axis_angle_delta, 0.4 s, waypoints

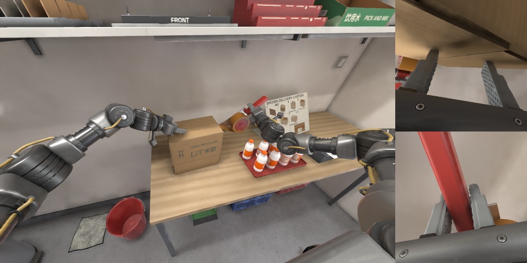R 693 -508 306, 99 -12 8, 0 -56 -83, 23. L 681 -101 258, 36 -72 -60, 89 45 0, 57. Base. Head -17 38. Camera 131 -27 661, 76 -23 -61, -29 -96 0

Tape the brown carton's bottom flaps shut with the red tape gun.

right position: 0.2 3.3 7.9; rotation: -1.00 0.01 0.01 14.0; gripper: 0.0
left position: 0.1 0.1 -1.1; rotation: 0.87 0.50 0.02 1.3
base: 0.0 0.0 0.0
